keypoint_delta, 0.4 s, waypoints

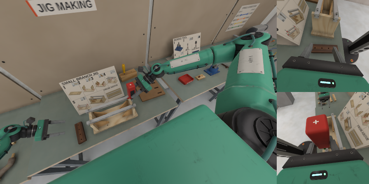R -41 469 354, -74 57 -35, -43 0 90, 42. L -496 637 200, 74 58 33, 40 1 -92, 70. Base. Camera 765, 0 79 61, 100 0 0

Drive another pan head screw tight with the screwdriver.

R501512500495501510503500492 L500500499 B500500500
